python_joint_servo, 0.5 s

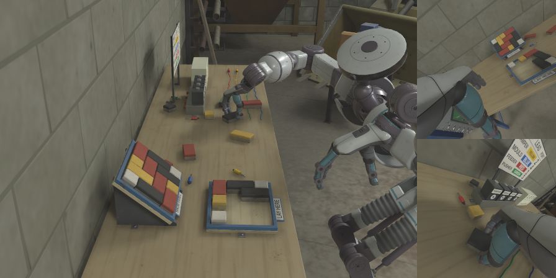R joints 147 78 -107 126 58 -96 97, 642 -451 37, 0 -1 -100, 62 -79 1, 53, tips 22 21 153, 30 95 154, 6 94 154. L joints -34 73 118 114 99 -98 9, 414 624 290, 0 0 -100, -100 0 0, 119, tips 21 14 152, 30 -130 154, 6 -130 154. Torso joints 270. Base. Camera 791 1681 914, -1 -90 -43, -100 1 0
right.servo_j([2.567, 1.364, -1.864, 2.203, 1.016, -1.675, 1.702])
right.gripper.move(0.053)
right.move_thumb(0.022, 0.021, 0.153)
right.move_index(0.030, 0.095, 0.154)
right.move_middle(0.006, 0.094, 0.154)
left.servo_j([-0.591, 1.269, 2.059, 1.995, 1.734, -1.711, 0.156])
left.gripper.move(0.119)
left.move_thumb(0.021, 0.014, 0.152)
left.move_index(0.030, -0.130, 0.154)
left.move_middle(0.006, -0.130, 0.154)
torso.move(0.270)
base.move(0.000, 0.000, 0.000)

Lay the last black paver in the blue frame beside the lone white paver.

right.servo_j([2.562, 1.365, -1.865, 2.204, 1.011, -1.670, 1.704])
right.gripper.move(0.028)
right.move_thumb(0.023, 0.046, 0.149)
right.move_index(0.029, 0.077, 0.152)
right.move_middle(0.006, 0.084, 0.153)
